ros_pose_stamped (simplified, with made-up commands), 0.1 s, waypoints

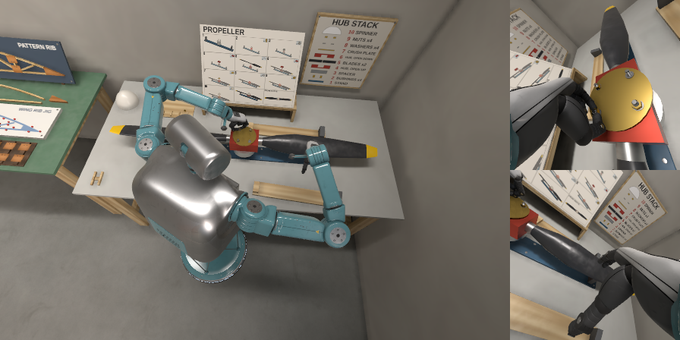R 451 -289 293, 0 0 -100, 97 26 0, 96, tips 15 -22 118, 21 115 118, 4 117 120. L 489 105 169, 0 1 -100, -85 53 1, 1, tips 18 -35 106, 18 -57 107, 6 -44 67. Base. Camera -155 -367 1199, 42 23 -88, 55 -83 4
right_pose: {position: {x: 0.4508, y: -0.2889, z: 0.2932}, orientation: {x: -0.608, y: -0.794, z: -0.001, w: 0.001}}
right_gripper: {position: 0.0960}
right_thumb: {thumb_x: 0.0148, thumb_y: -0.0224, thumb_z: 0.1179}
right_index: {index_x: 0.0210, index_y: 0.1155, index_z: 0.1184}
right_middle: {middle_x: 0.0040, middle_y: 0.1167, middle_z: 0.1196}
left_pose: {position: {x: 0.4886, y: 0.1053, z: 0.1687}, orientation: {x: -0.484, y: 0.875, z: 0.007, w: 0.001}}
left_gripper: {position: 0.0007}
left_thumb: {thumb_x: 0.0179, thumb_y: -0.0347, thumb_z: 0.1058}
left_index: {index_x: 0.0185, index_y: -0.0573, index_z: 0.1074}
left_middle: {middle_x: 0.0064, middle_y: -0.0436, middle_z: 0.0673}
base: {forward: 0.0000, left: 0.0000, turn_left: 0.000}

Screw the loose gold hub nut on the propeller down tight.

right_pose: {position: {x: 0.4505, y: -0.2886, z: 0.2934}, orientation: {x: -0.609, y: -0.794, z: -0.003, w: -0.002}}
right_thumb: {thumb_x: 0.0149, thumb_y: -0.0226, thumb_z: 0.1178}
left_pose: {position: {x: 0.4879, y: 0.1048, z: 0.1683}, orientation: {x: -0.261, y: 0.965, z: 0.005, w: 0.001}}
left_gripper: {position: 0.0005}
left_thumb: {thumb_x: 0.0186, thumb_y: -0.0432, thumb_z: 0.1019}
left_index: {index_x: 0.0195, index_y: -0.0494, index_z: 0.1038}
left_middle: {middle_x: 0.0064, middle_y: -0.0436, middle_z: 0.0638}
base: {forward: -0.0002, left: 0.0000, turn_left: 0.000}
